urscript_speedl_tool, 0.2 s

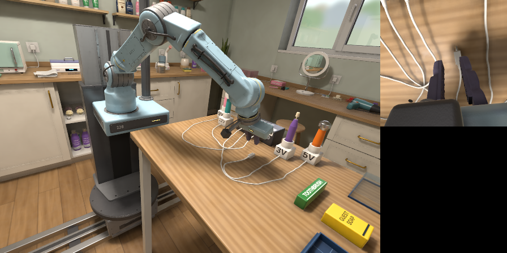R 240 296 573, 35 90 27, 61 0 -79, 22. Base. Camera 366, 3 42 90, 100 -8 0

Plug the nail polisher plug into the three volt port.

speedl(in_tool([-0.104, 0.049, 0.012, 0.01, 0.04, -0.03]), a=5)
rq_move(178)
set_base([0.000, 0.000, 0.00])
